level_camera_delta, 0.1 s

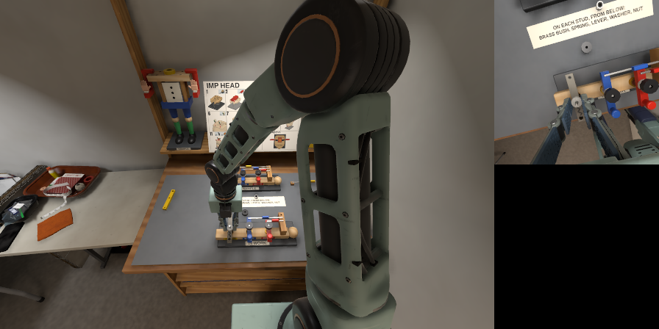R -62 616 344, 0 100 -1, 100 0 3, 21. Base. Camera 1588, 0 68 73, 100 0 0

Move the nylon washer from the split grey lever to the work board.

R499496500500500500479
